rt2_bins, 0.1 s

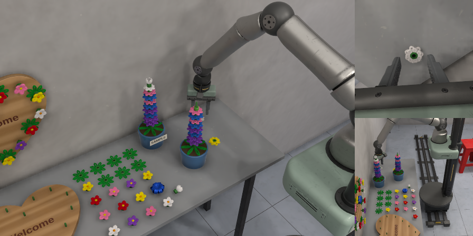R 619 141 46, -1 0 -100, 59 81 0, 46. Camera -311 879 1050, 62 -42 -66, -55 -83 1

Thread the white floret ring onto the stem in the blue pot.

0 128 127 125 128 128 128 149
